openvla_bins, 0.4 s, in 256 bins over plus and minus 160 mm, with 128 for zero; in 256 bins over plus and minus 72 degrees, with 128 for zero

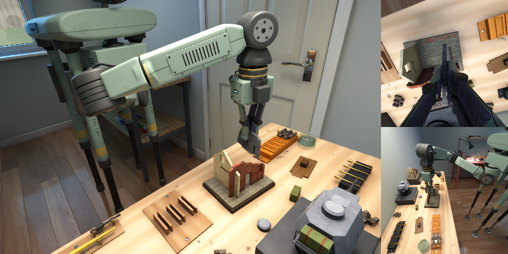R 151 16 552, 6 88 46, 93 -22 30, 6. Camera 444, -7 -88 -46

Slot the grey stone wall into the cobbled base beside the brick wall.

139 139 141 127 113 120 13
